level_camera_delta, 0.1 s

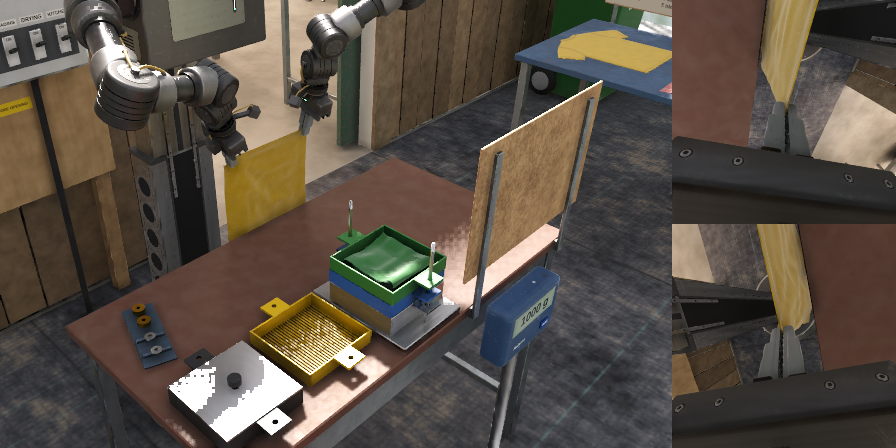R -250 823 1521, 5 90 43, 69 28 -67, 2. L -78 821 1696, -20 96 20, -69 -29 67, 2. Base. Camera 1049, 0 55 83, 100 -1 0

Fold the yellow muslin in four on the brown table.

R519509481494500494499 L519509483494500494498 B500500500
